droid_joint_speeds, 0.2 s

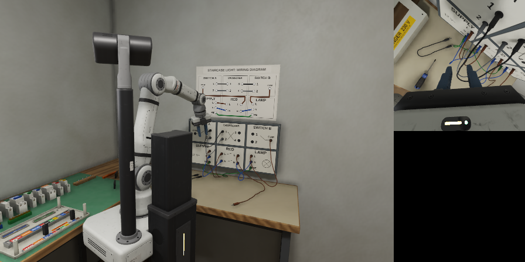R joints 86 8 99 2 55 -55, 103 -525 310, 6 -31 -95, -54 -81 23, 32. Torso joints 480. Base. Camera -730 605 556, 61 -78 -16, -79 -62 2

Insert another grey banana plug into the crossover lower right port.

[-0.59, -0.05, 0.04, -0.20, 0.24, 0.06, 0.71, 0.000, 0.000, 0.000, 0.00]
